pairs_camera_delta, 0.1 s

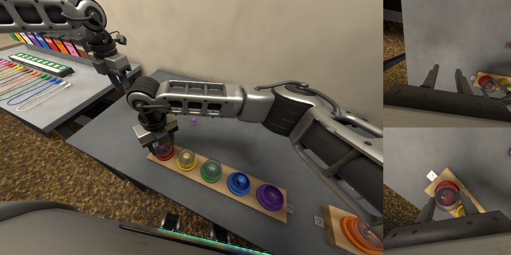R -98 64 432, 0 63 77, 82 -44 37, 57. L -250 -140 467, 0 64 77, 89 36 -29, 40. Base. Head 10 51. Camera 430, 0 -63 -77

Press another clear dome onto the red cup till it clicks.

R: position x=+0 y=+3 z=+4 grip=-8 | base forward=+0 left=+0 turn_left=+0.0 | head pan=-0.1 tilt=-0.1
